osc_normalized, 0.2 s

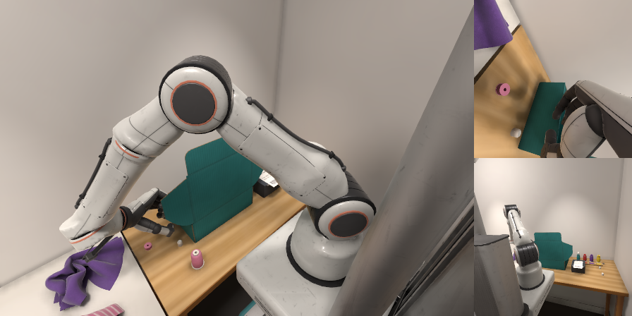R 476 221 93, -26 -67 -69, 93 -36 0, 12, tips 24 43 155, 25 91 157, 9 61 105, -14 57 94, -30 55 85. Base. Camera -63 377 675, 65 -54 -53, -64 -77 -1

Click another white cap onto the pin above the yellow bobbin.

[-0.130, 0.002, -0.159, -0.076, 0.018, -0.021, 0.83, 0.000, 0.000, 0.000, 0.000, 0.000, 0.000, 0.000, 0.000, 0.000, 0.000, 0.000, 0.000, 0.000, 0.000, 0.000, 0.000, 0.000, 0.000]
